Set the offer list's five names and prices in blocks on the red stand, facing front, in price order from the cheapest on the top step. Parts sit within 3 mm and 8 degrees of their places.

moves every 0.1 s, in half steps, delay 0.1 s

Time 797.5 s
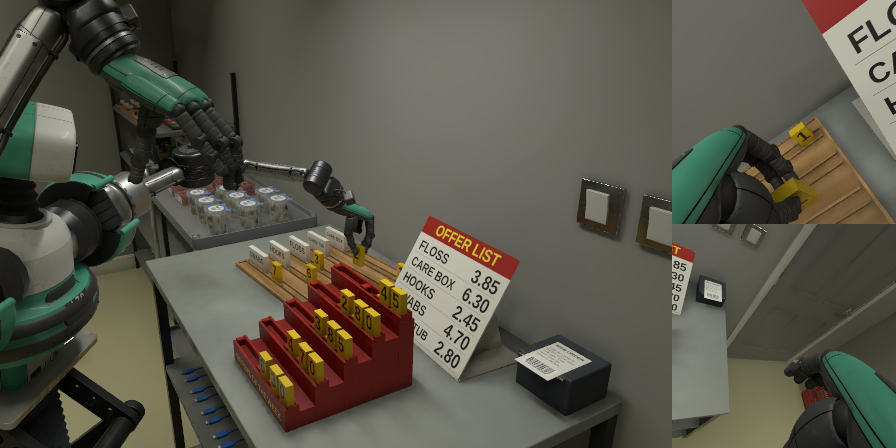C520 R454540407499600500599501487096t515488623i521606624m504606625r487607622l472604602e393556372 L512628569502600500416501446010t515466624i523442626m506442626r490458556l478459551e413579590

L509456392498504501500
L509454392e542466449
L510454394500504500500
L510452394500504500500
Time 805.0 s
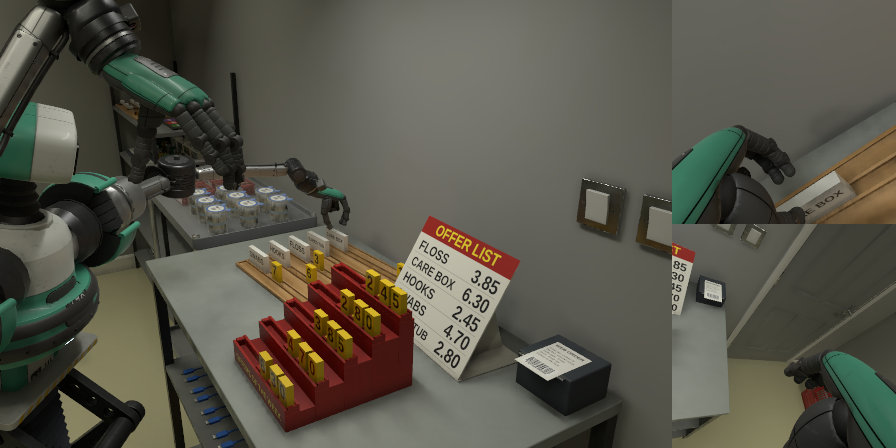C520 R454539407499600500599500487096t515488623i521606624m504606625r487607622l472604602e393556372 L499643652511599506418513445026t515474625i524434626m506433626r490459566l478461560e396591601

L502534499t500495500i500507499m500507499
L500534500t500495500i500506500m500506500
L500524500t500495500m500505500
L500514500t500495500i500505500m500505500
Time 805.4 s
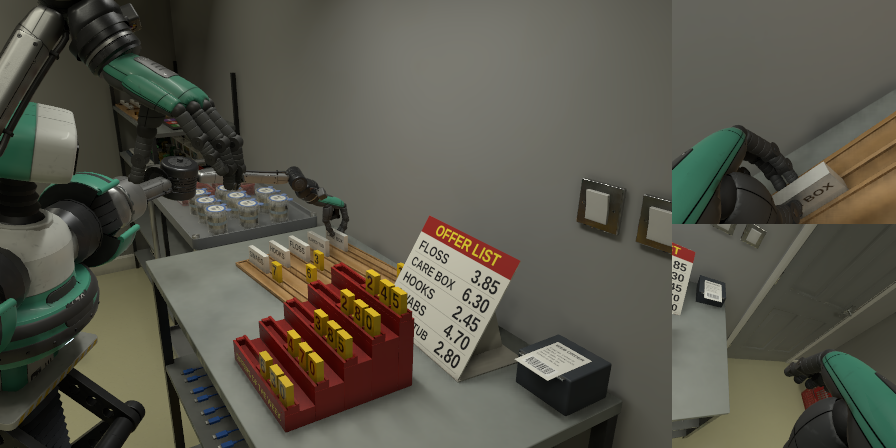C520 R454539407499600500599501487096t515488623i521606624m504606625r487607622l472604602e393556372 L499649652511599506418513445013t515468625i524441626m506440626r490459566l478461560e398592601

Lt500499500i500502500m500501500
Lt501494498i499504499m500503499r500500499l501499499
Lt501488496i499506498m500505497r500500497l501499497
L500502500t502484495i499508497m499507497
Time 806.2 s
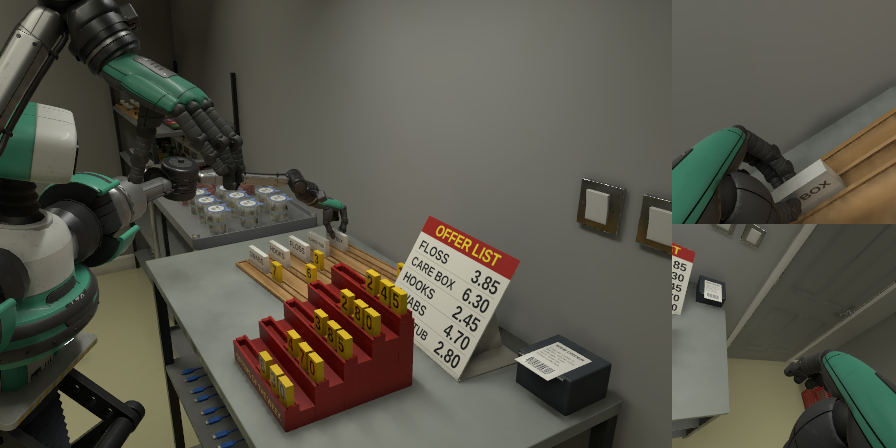C520 R454539407499600500599500487096t515488623i521606624m504606625r487607622l472604602e393556372 L499650652511599506418513445009t515467624i523443626m506442626r490460562l479460555e398592600

L498472496
L499456483r500499497l500500498
L496446464
L491442438r500499497l500499498
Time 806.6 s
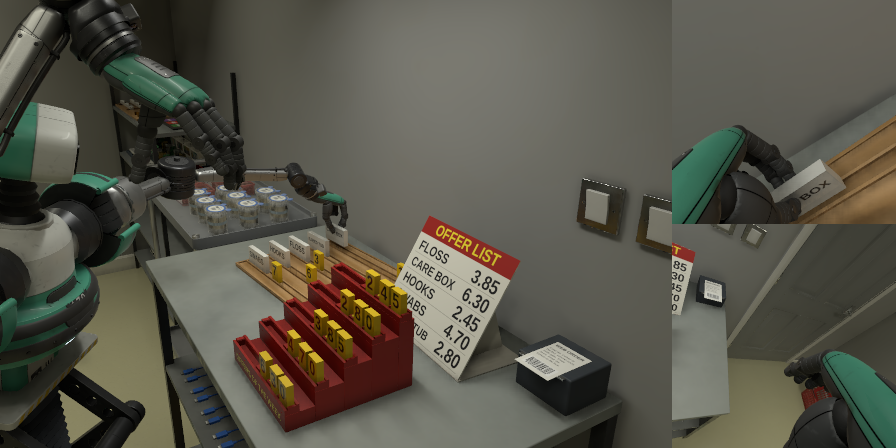C520 R454539407499600500599501487096t515488623i521606624m504606625r487607622l472604602e393556372 L499642648511599506418513445009t515467624i523443626m506442626r490459558l479460553e394591602

L486442418
L484446404501500502500
L480454397r500499499l500499499
L478466391501502502500
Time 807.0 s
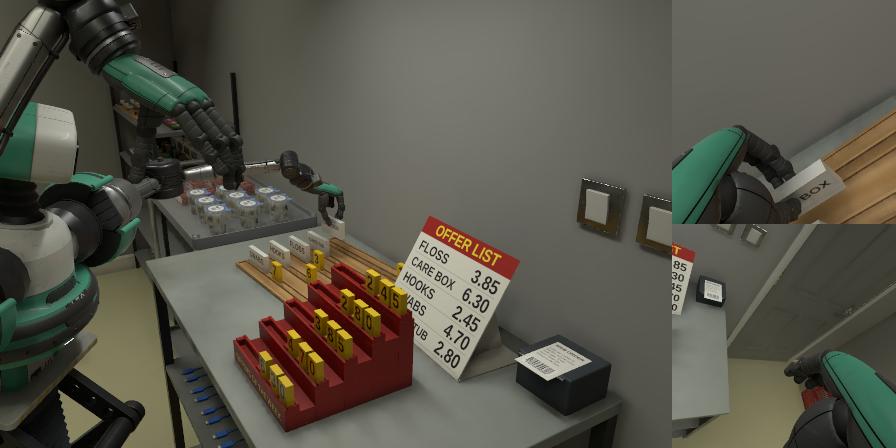C520 R454539407499600500599501487096t515488623i521606624m504606625r487607622l472604602e393556372 L495631629511599507418513445009t515467624i523443626m506442625r490458557l478459551e385594605

L475474390
L472478389500502504500
L472482389500504504500
L471486387
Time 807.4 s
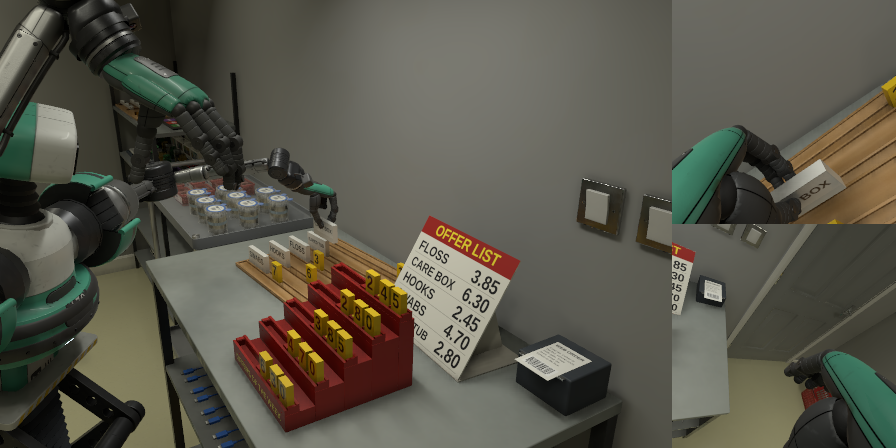C520 R454539407499600500599501487096t515488623i521606624m504606625r487607622l472604602e393556372 L489626606510599508417513446009t515467624i523443626m506442625r490458556l478459551e381595605

L471486387500502504500
L470488388500502504500
L471488387500504504500
L471488386
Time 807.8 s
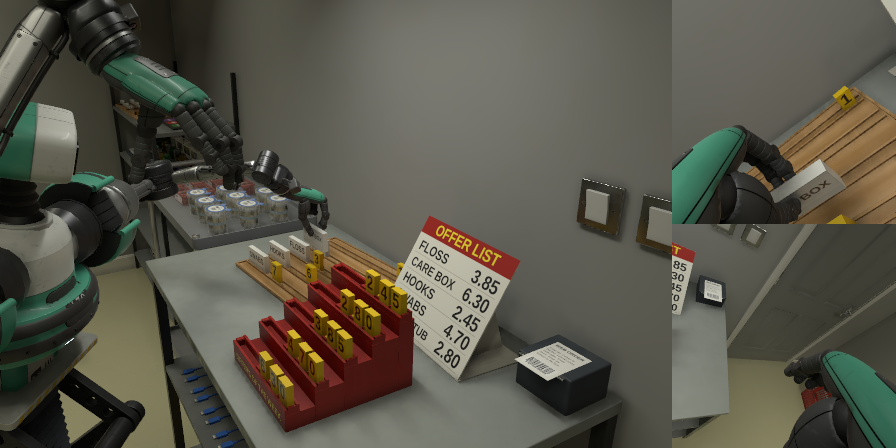C520 R454539407499600500599501487096t515488623i521606624m504606625r487607622l472604602e393556372 L483623583509599509416512448009t515467624i523443626m506442625r490458556l478459551e383594605

L472488385500504504500
Re500500500 L471488386e545468488
L472488385502502504500
L472486389502502504500
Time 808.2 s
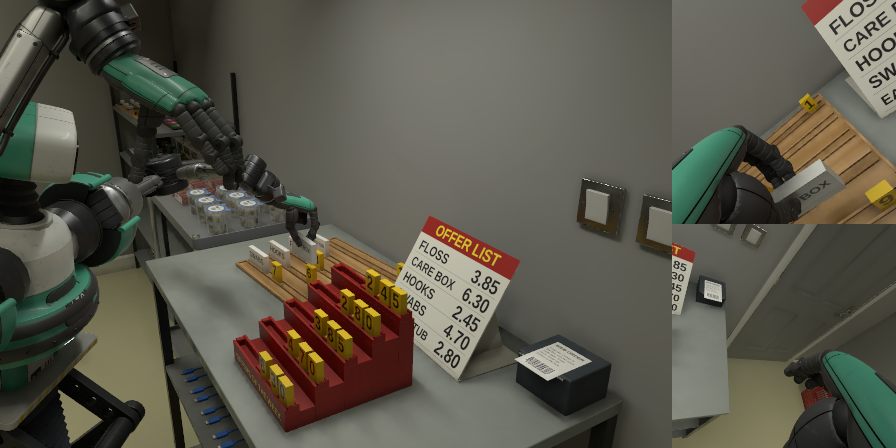C520 R454539407499600500599500487096t515488623i521606624m504606625r487607622l472604602e393556372 L477620560508599509415512449009t515467624i523443626m506442625r490458556l478459551e392588602

L471492387
L471492387499502503500e567450460
L471494387501504502500e568446452
L470500388502504504500e571452445
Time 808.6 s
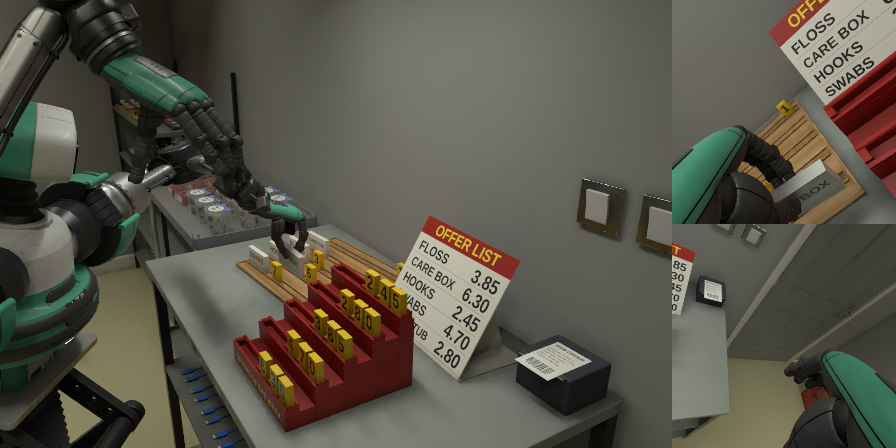C520 R454539407499600500599500487096t515488623i521606624m504606625r487607622l472604602e393556372 L471619536506599510414511451009t515467624i523443626m506442625r490458556l478459551e406577594

L468508389e571456436
L466516390499502503500e570462427
L463524394501502502500e568468419
L462532396501502502500e566476414
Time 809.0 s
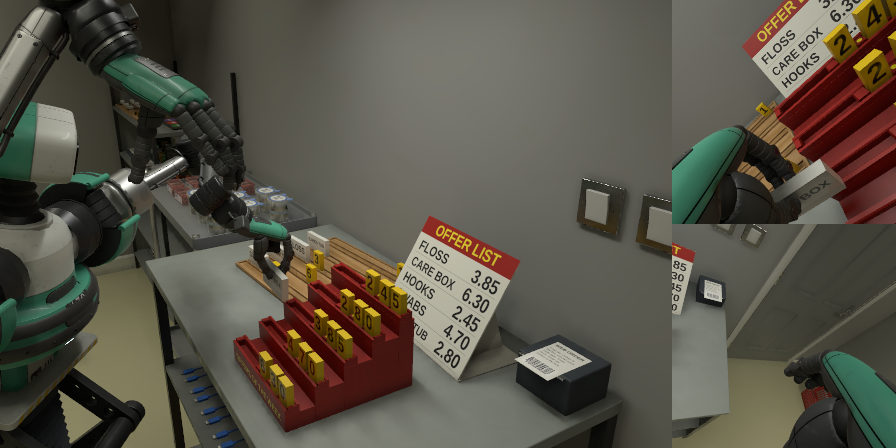C520 R454539407499600500599500487096t515488623i521606624m504606625r487607622l472604602e393556372 L463622514505599511413510452009t515467624i523443626m506442625r490458556l478459551e421569579

L460540401499502503500e553468406
L465544415e542476412
L469544433e535492424
L479538455e526506448
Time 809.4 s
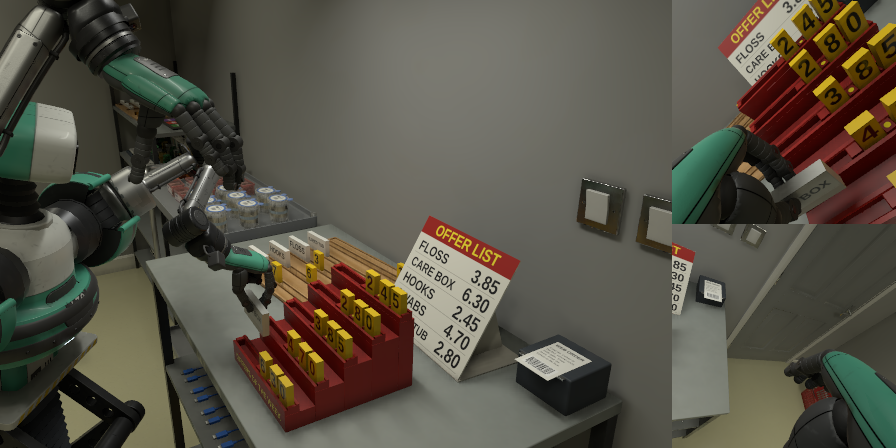C520 R454540407499600500599501487096t515488623i521606624m504606625r487607622l472604602e393556372 L456631496504599512412509453009t515467624i523443626m506442625r490458556l478459551e431565560

L488530475e516506468
L493516490e507506488
L496504497
hold
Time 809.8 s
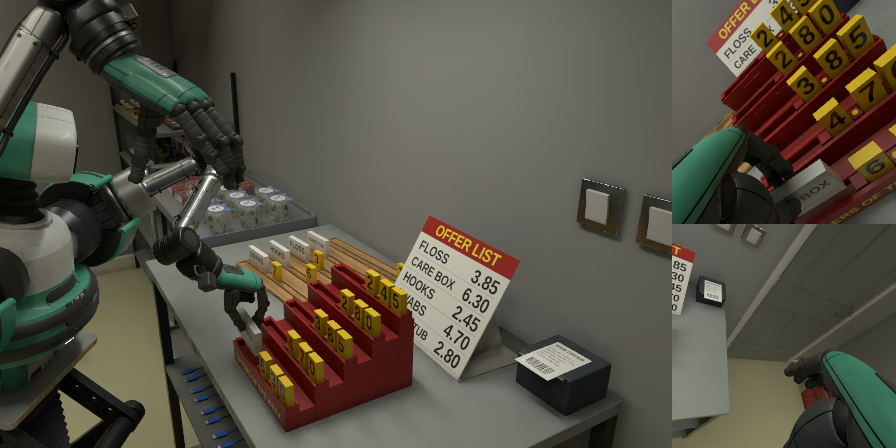C520 R454540407499600500599501487096t515488623i521606624m504606625r487607622l472604602e393556372 L454635492503599511412508453009t515467624i523443626m506442625r490458556l478459551e433566556

hold
L500508500502500499500e501496493
L500516500503500496500e501492484
L502518499e500490482
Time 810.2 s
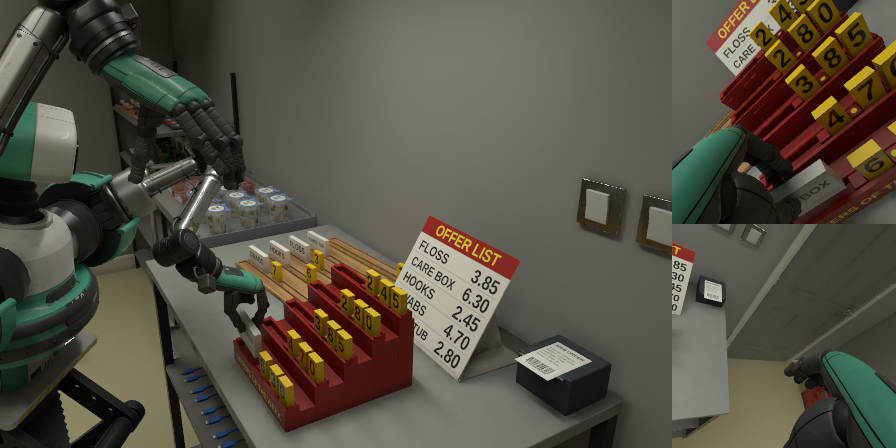C520 R454539407500600500599500487096t515488623i521606624m504606625r487607622l472604602e393556372 L454637492504599512412510453009t515467624i523443626m506442625r490458556l478459551e433565555

L501518497e501494488
L501514497e501496493
L501510497e502498495
L501508497
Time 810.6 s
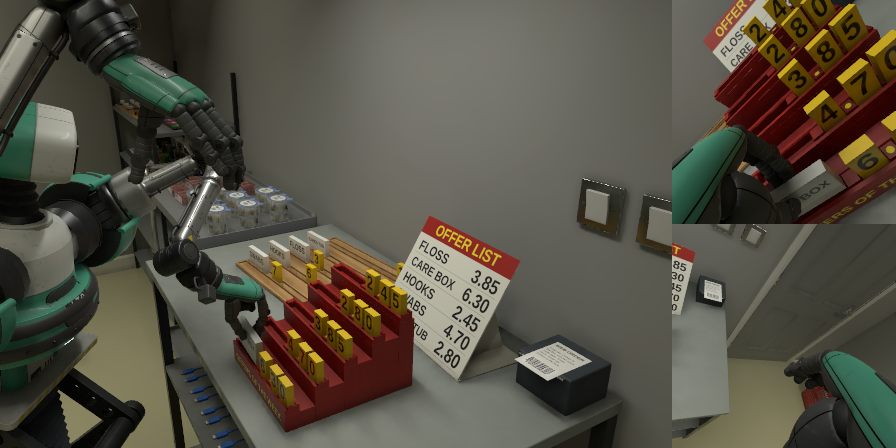C520 R454540407499600500599501487096t515488623i521606624m504606625r487607622l472604602e393556372 L455640492505599512413510453009t515467624i523443626m506442626r490458556l478459551e434564552

L500508500
L497510504495500498500
L498512505491500495500
L496510506489500494500
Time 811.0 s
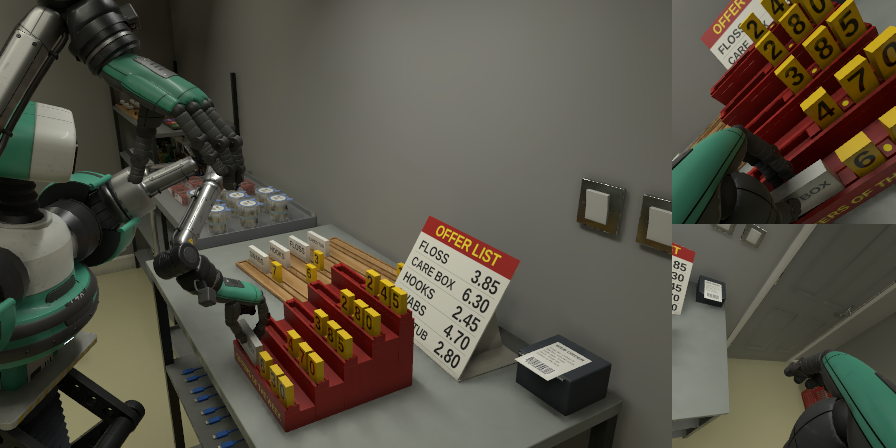C520 R454540407499600500599501487096t515488623i521606624m504606625r487607622l472604602e393556372 L455642492506599509413510452009t515467624i523443626m506442625r490458556l478459551e434566554

L496506506491500495500
L497502504494500496500
L500500500
L500500500500500500500
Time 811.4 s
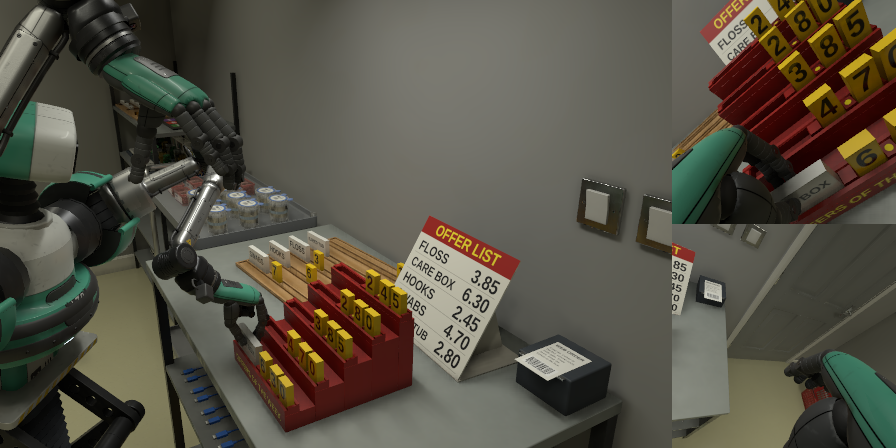C520 R454539407499600500599500487096t515488623i521606624m504606625r487607622l472604602e393556372 L454643492509600504413510452009t515467624i523443626m506442625r490458556l478459551e433566556

hold
L500500500t502489497i499506498m500506498r500499500
Lt500496499i500502499m500502499r500499500
L500502500t500501500i500499500m500499500r500501500
Lt500501500i500499500r500501500
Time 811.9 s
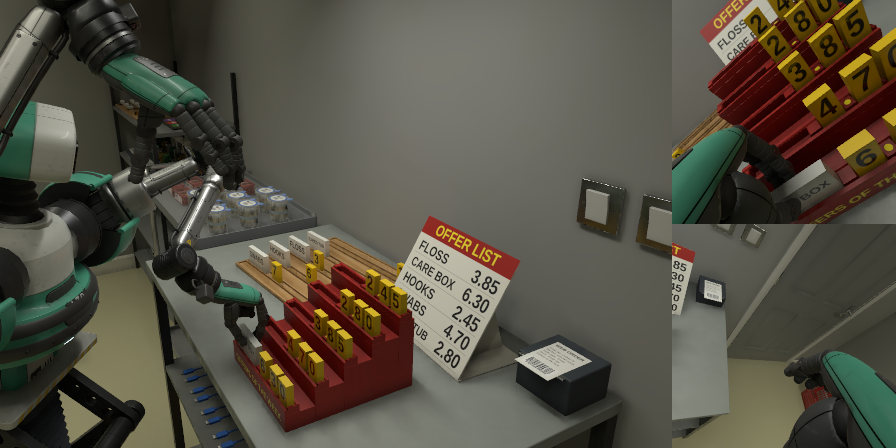C520 R454539407499600500599500487096t515488623i521606624m504606625r487607622l472604602e393556372 L454644492509600505413510452011t515468625i523442626m506442626r490457556l478459551e433567556

Lt500501500i500498500m500498500
L500498500t500502500i500497500m500497500
L500494500t500505500i500493500m500493500r500500501l500501501
L500484500t500509500i500489500m500490500r500502503l501502503
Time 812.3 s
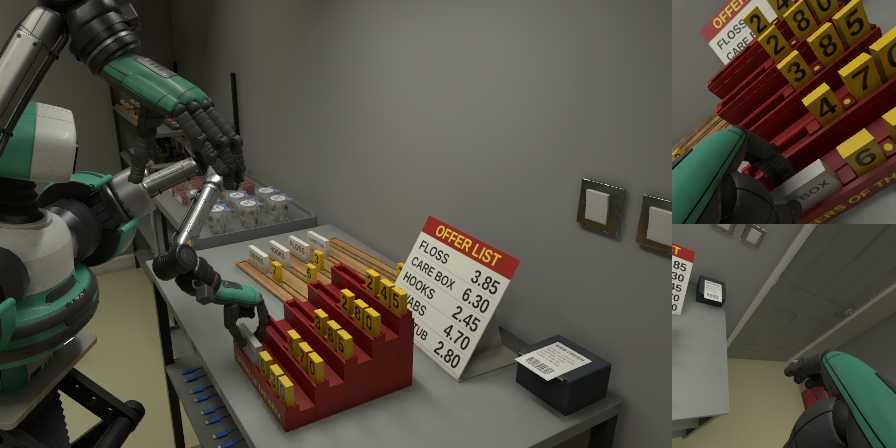C520 R454540407499600500599501487096t515488623i521606624m504606625r487607622l472604602e393556372 L454644492509600505413510452016t515470625i523439626m506439626r490458556l478459551e433567556

L500472500t500506500i500492500r500501506l501502505
L501462502
L505458506r500500503
L521460521r500500502l500500502
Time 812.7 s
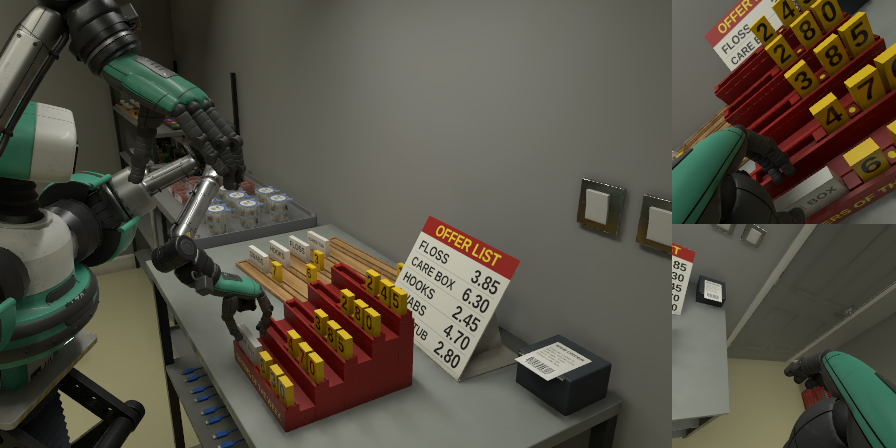C520 R454539407499600500599501487096t515488623i521606624m504606625r487607622l472604602e393556372 L455638493509600505413510452032t514477625i523430626m506430626r490459562l479461556e431564559

L535466541r500500502e471490547
L546470565r500500502l500500502e461498567
L549470581499498503500r500500502e454510581
L544470594r500500502l501500502e444518588
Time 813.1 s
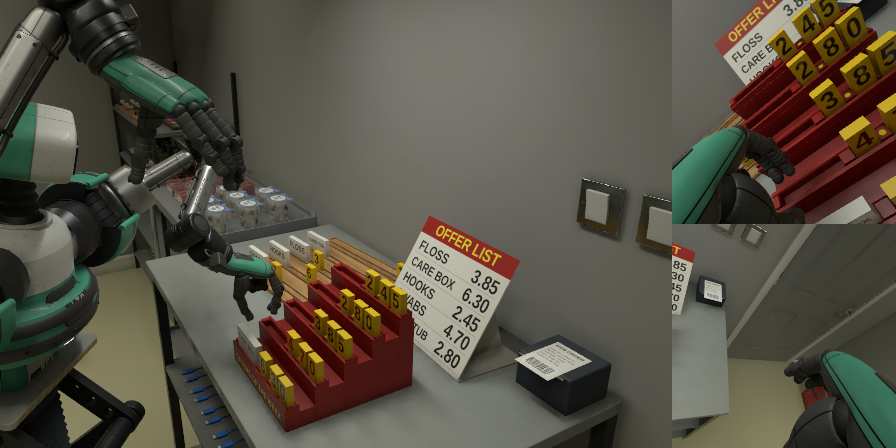C520 R454540407499600500599501487096t515488623i521606624m504606625r487607622l472604602e393556372 L462631503508600505413509452032t514477625i523430626m506430626r490459564l478461558e424564572

L538472604498496501500e435524588
L530480607
L525486610501496502500
L517496611499496503500
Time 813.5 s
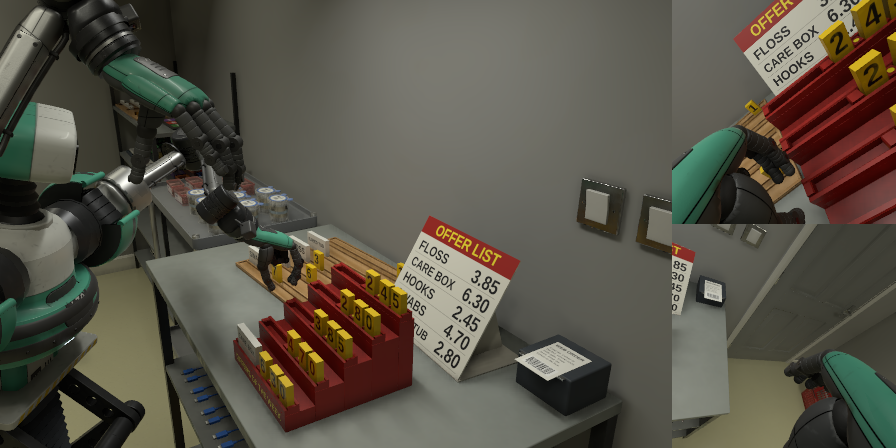C520 R454539407499600500599500487096t515488623i521606624m504606625r487607622l472604602e393556372 L470625524507600503414507450032t514477625i523430626m506430626r490459566l479461559e410571590

L511502612
L502508612499498503500
L495512611
L486514611499496503500
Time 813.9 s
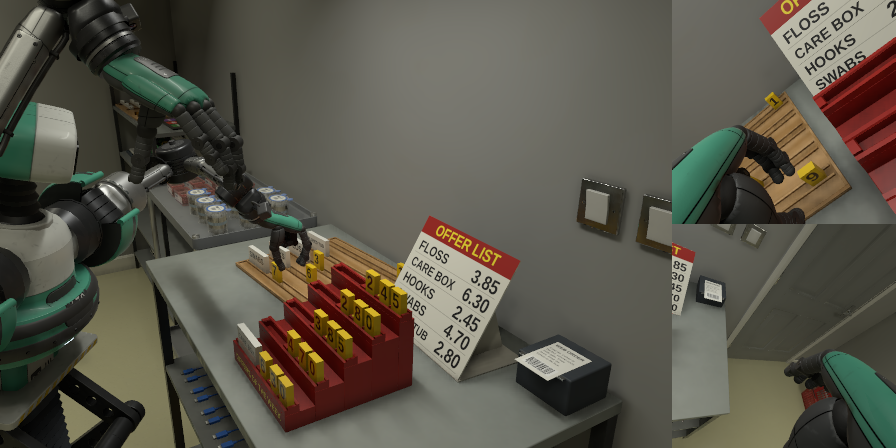C520 R454539407499600500599501487096t515488623i521606624m504606625r487607622l472604602e393556372 L472626547505600502414505449032t514477625i523430626m506430626r490459566l479461559e393586602

L478516610
L471518607499496503500e410578516
L464520603e413582503
L459522601499498503500e415580493
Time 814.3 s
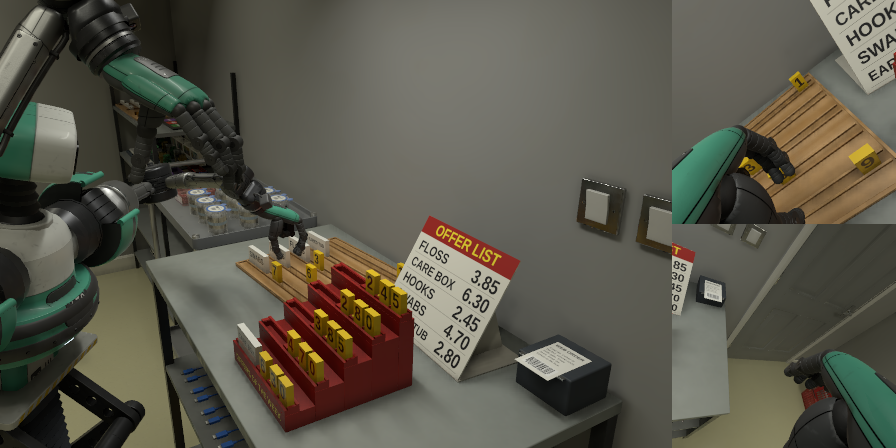C520 R454539407499600500599501487096t515488623i521606624m504606625r487607622l472604602e393556372 L467630570503600500415503447032t514477625i523430626m506430626r490459566l479461559e374603606

L455522601499498503500e418570485
L449524599e422560479
L448522597501496502500e425552476
L448522595e432544472
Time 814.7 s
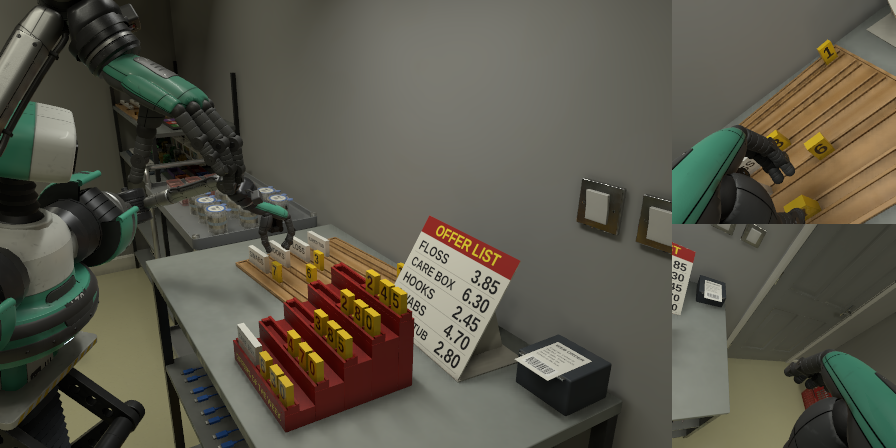C520 R454540407499600500599501487096t515488623i521606624m504606625r487607622l472604602e393556372 L457635591502600500416502446032t514477625i523430626m506430626r490459566l479461559e357616602

L446522592499498503500e443536472
L451520583e448530474
L458518571e461518478
L473518550e473514484
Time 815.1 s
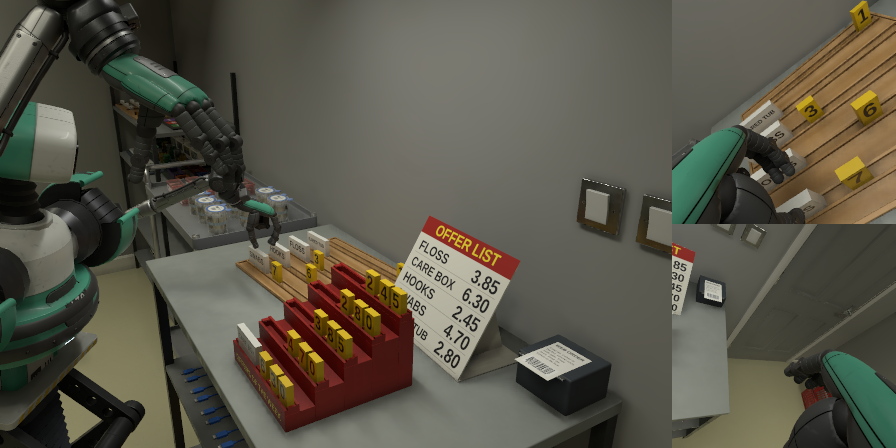C520 R454539407499600500599500487096t515488623i521606624m504606625r487607622l472604602e393556372 L447639609501600499417501445032t514477625i523430626m506430626r490459566l479461559e346623596

L483516530
L493510514
L497504504
hold
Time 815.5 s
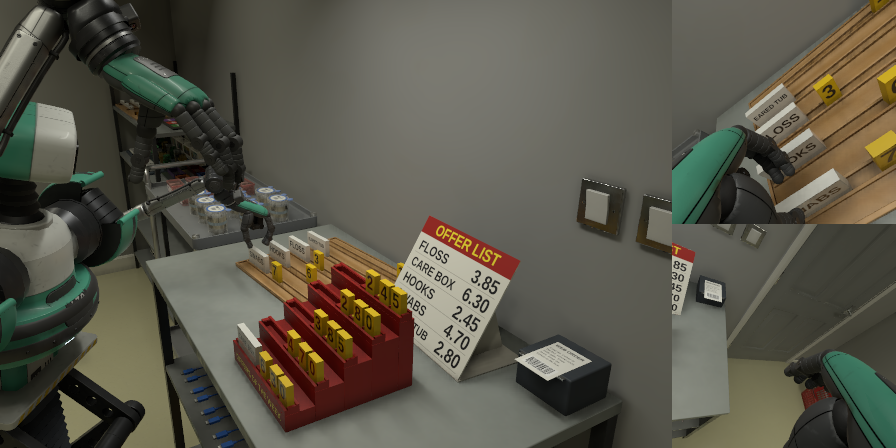C520 R454539407499600500599501487096t515488623i521606624m504606625r487607622l472604602e393556372 L444642615501600499417501445032t514477625i523430626m506430626r490459566l479461559e344624595

hold
L502512499t501496500i500504500m500504500
L504524498t501494500i500506500m500506500
L502532499t500494500i500506500m500506500
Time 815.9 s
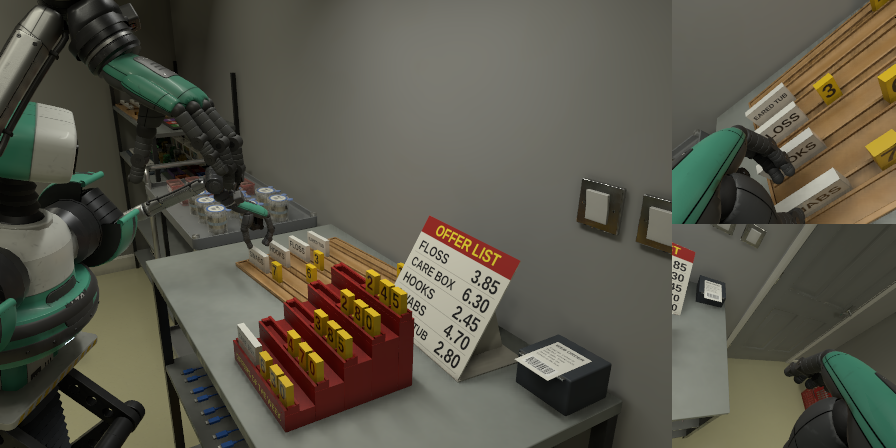C520 R454539407499600500599500487096t515488623i521606624m504606625r487607622l472604602e393556372 L444644615501600499417501444028t515475625i523432626m506432626r490459566l479461559e343624594

L500532500t500495500i500506500m500506500
L500524500t500495500i500506500m500506500
L500514500t500495500i500506500m500506500e497510495
L500506500t500495500i500507500m500506500
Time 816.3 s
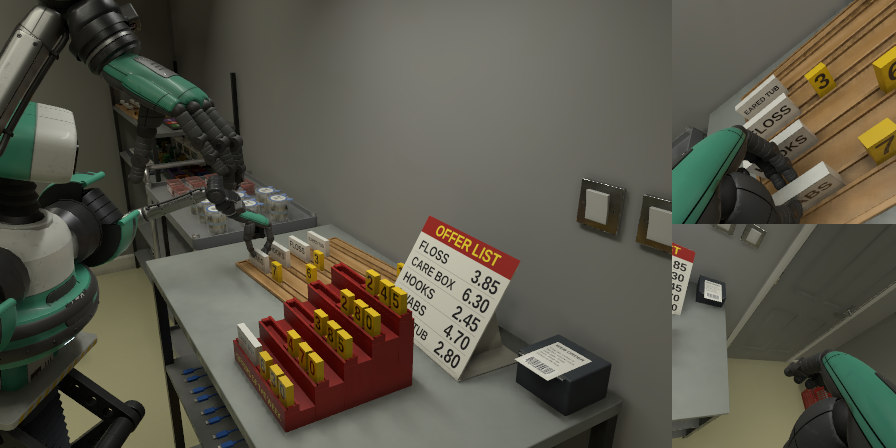C520 R454539407499600500599500487096t515488623i521606624m504606625r487607622l472604602e393556372 L444650615501600499417501445014t515468625i524440626m506440626r490459566l479461559e342625593

Lt500499499m500502499
Lt501493498i499503498m500503498
Lt501487496i499504497m499504497r500500497l500500498
Lt502483494i499506497m499506497l500500497
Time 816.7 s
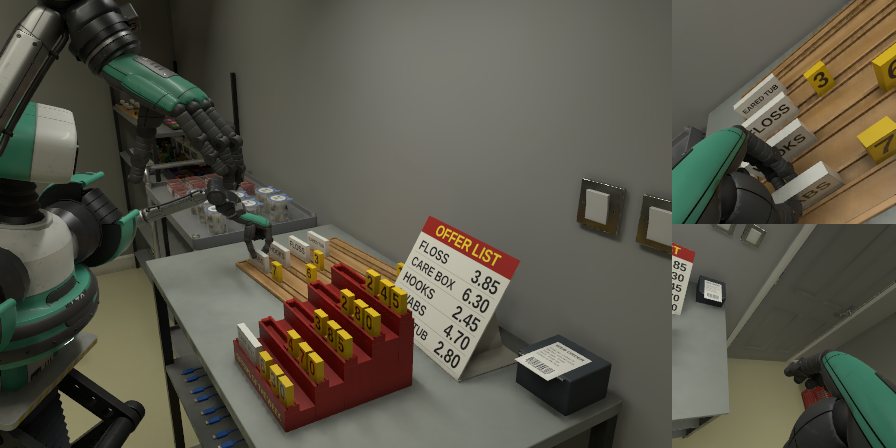C520 R454539407499600500599500487096t515488623i521606624m504606625r487607622l472604602e393556372 L444650615501600499417501444011t515468625i524442626m507442625r490459566l479461559e342625593

Lt502484495r500500497
L500496500i499508497m500507497r500500497l501500497
L500486500t501486496i498508497
L499472498r500500497l501499498
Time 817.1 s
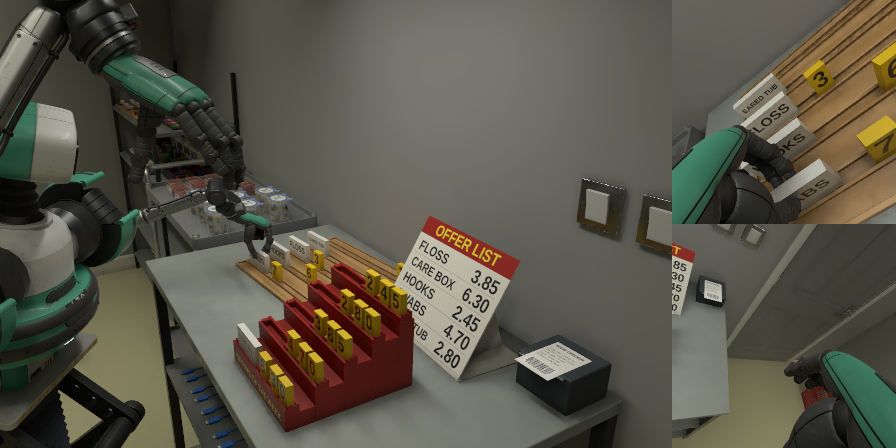C520 R454539407499600500599500487096t515488623i521606624m504606625r487607622l472604602e393556372 L444650615501600499417501444009t515466624i524442625m506442625r491460562l479461556e342625593

L502452490r499500497l500500498
L508436479e523486516
L519430460r500499497l500500498e532486520
L528432443e543476526
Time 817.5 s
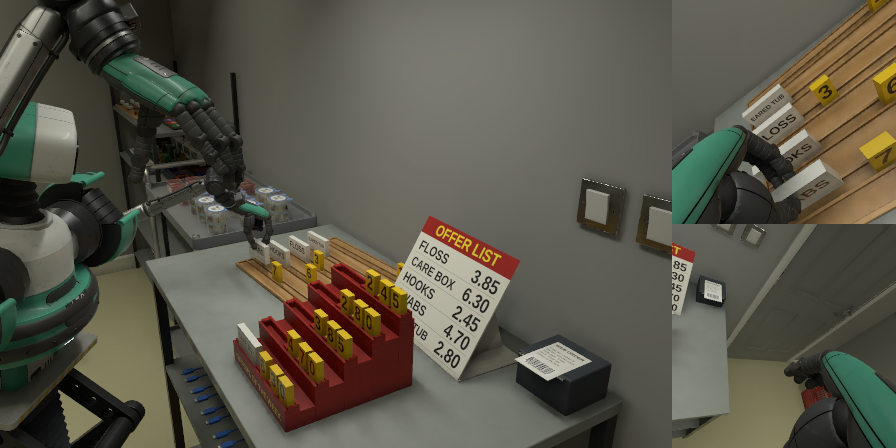C520 R454539407500600500599500487096t515488623i521606624m504606625r487607622l472604602e393556372 L445639612501600499417501444009t515466624i523442625m507442625r490460559l479461553e347623596

L538444425503502501500e551468529
L543456413r499499499l500499499e560462529
L544466406501502502500e562458528
L544472404501502502500e567450526
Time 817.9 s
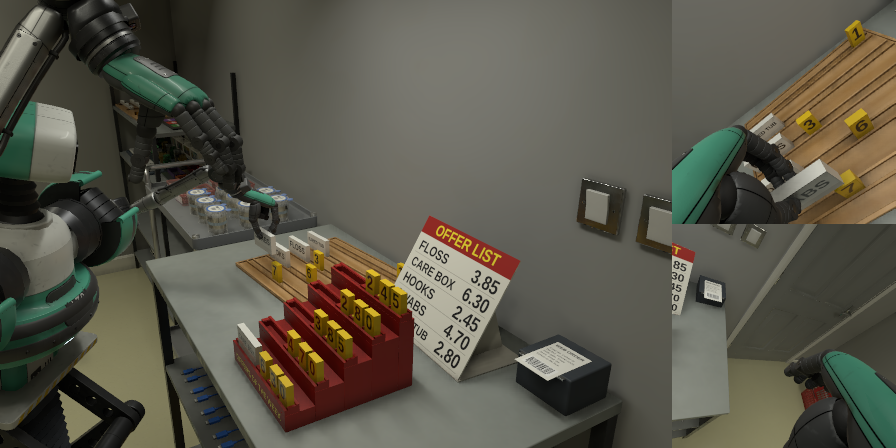C520 R454540407499600500599500487096t515488623i521606624m504606625r487607622l472604602e393556372 L453628596501600501416501445009t515466624i523442625m507442625r490458557l479460552e359615602

L543476403503504501500r500499499l500499499e574440521
L542478401503504501500e580434515
L537480399501502502500
L534482398501502502500
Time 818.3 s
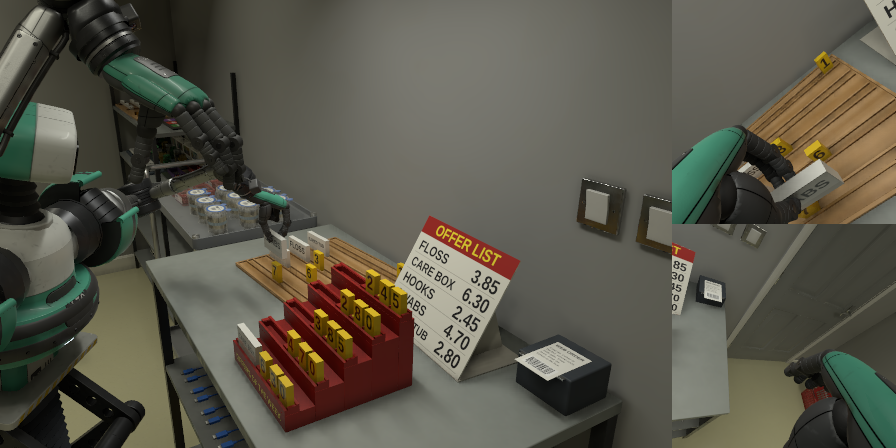C520 R454540407499600500599501487096t515488623i521606624m504606625r487607622l472604602e393557372 L462624575500600503415501447009t515466624i523442625m507442625r490457556l478459551e375601606

L526482395501504502500
L519484394501504502500e580422478
L512486393503502501500e579418472
L504488392503502501500e579420461
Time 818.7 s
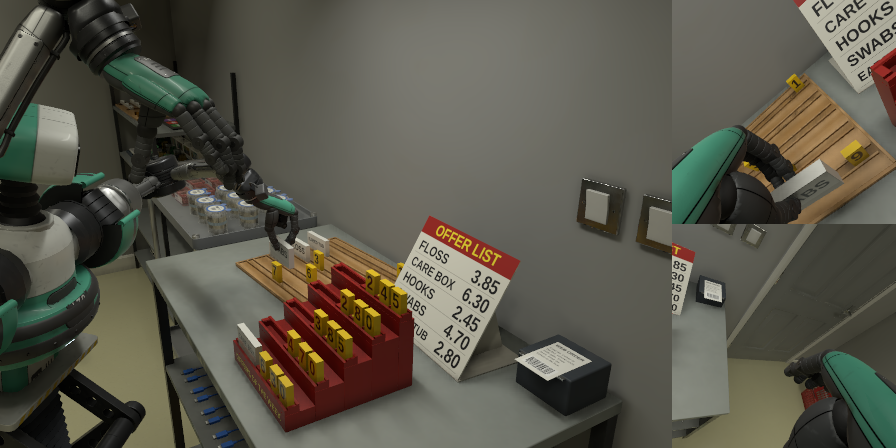C520 R454539407500600500599500487096t515488623i521606624m504606625r487607622l472604602e393556372 L466620553498600504414500449009t515466624i523442625m507442625r490457556l478459551e393584602

L502496391501504502500e575430454
L502498391501504502500e577436442
L500500392e575442434
L497506391501502502500e573448426
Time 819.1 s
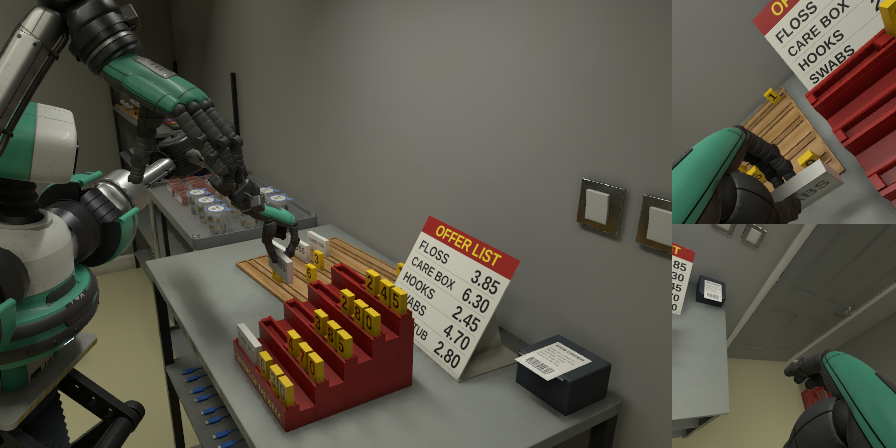C520 R454540407499600500599501487096t515488623i521606624m504606625r487607622l472604602e393556372 L467620531497600506413500450009t515466624i523442625m507442625r490457556l478459551e410570589

L500512392501504502500e570458419
L502518395e564466415
L501526409
L503528426
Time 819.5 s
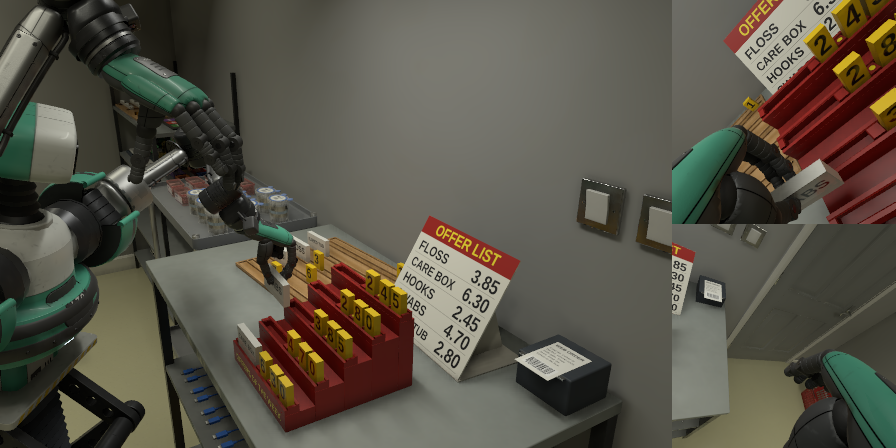C520 R454540407499600500599501487096t515488623i521606624m504606625r487607622l472604602e393556372 L467623509496600508412500452009t515466624i523442625m507442625r490457556l478459551e423563572

L503528450
L502522472
L500512491
L499504498
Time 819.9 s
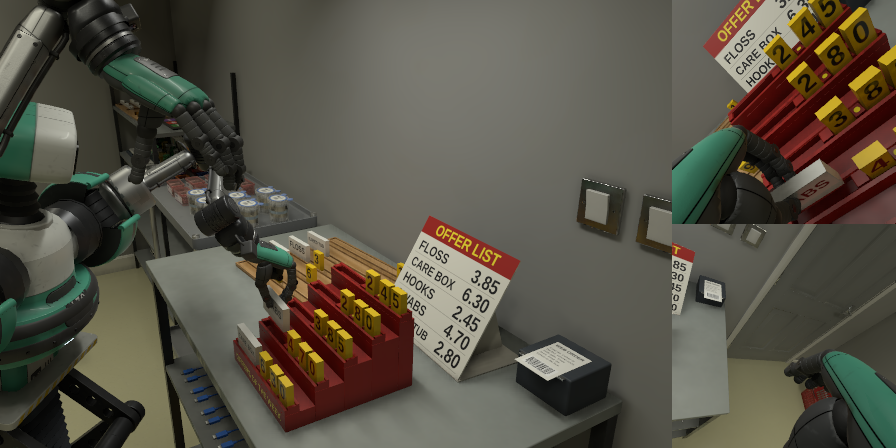C520 R454540407499600500599501487096t515488623i521606624m504606625r487607622l472604602e393556372 L467628499496600507412500452009t515466624i523442625m507442625r490457556l478459551e428564565

hold
hold
L500506500501500502500
L499516498
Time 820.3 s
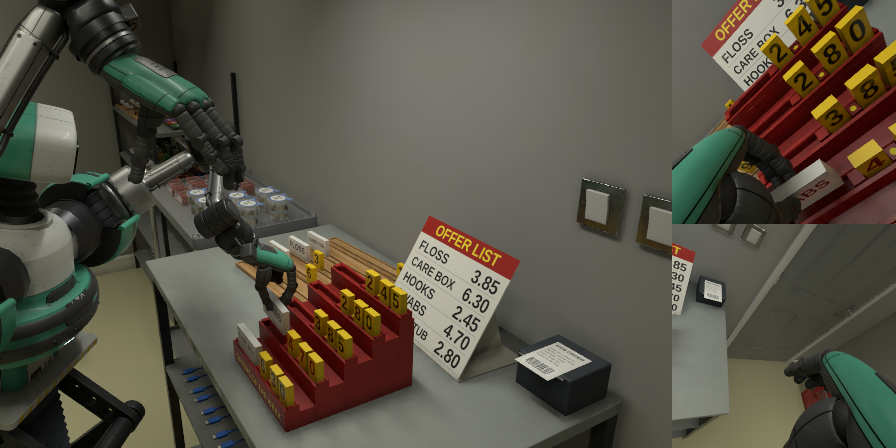C520 R454539407499600500599500487096t515488623i521606624m504606625r487607622l472604602e393556372 L467629499495600507412499452009t515466624i523442625m507442625r490457556l478459551e428564565

L499520498
L499518498
L501514497t502485495
L501510497
